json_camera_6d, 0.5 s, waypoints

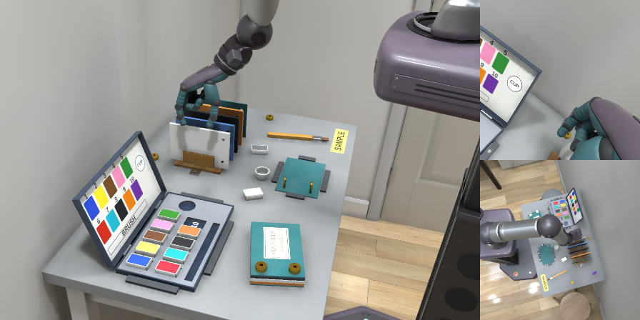R -98 -87 1149, -7 91 40, -99 -11 8, 28, tips 16 17 124, 15 77 126, 7 43 74, -9 40 65, -21 39 59. Base. Camera 705, 4 -84 -54
{"arm": {"position": [-0.098, -0.087, 1.149], "rotation": [-0.112, 0.392, -0.913, -0.991, -0.107, 0.076], "gripper": 0.028, "thumb": [0.016, 0.017, 0.124], "index": [0.015, 0.077, 0.126], "middle": [0.007, 0.043, 0.074], "ring": [-0.009, 0.040, 0.065], "little": [-0.021, 0.039, 0.059]}, "base": [0.000, 0.000, 0.000]}

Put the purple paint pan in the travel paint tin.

{"arm": {"position": [-0.094, -0.202, 1.335], "rotation": [0.024, 0.699, -0.715, -0.998, -0.023, -0.056], "gripper": 0.028, "thumb": [0.015, 0.017, 0.124], "index": [0.015, 0.077, 0.126], "middle": [0.007, 0.043, 0.074], "ring": [-0.010, 0.040, 0.065], "little": [-0.021, 0.039, 0.059]}, "base": [0.000, 0.000, 0.000]}
